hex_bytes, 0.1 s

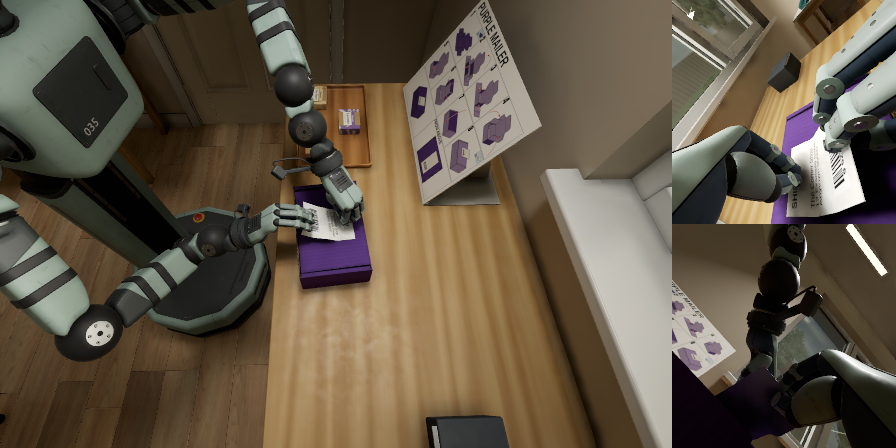R -58 582 326, 95 30 7, 30 -95 3, 0, tips 15 40 101, 19 46 105, 4 48 106, -11 43 102. L 17 606 342, 8 99 -10, -66 13 74, 0, tips 12 -35 104, 18 -43 106, 4 -41 105, -11 -42 102. Base. Camera 1476, 0 88 48, 100 0 0

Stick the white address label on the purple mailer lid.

8068037FA800800800FFF80080080080080080080080080080080080080781B83A800800800FFF800800800800800800800800800800800800800800800
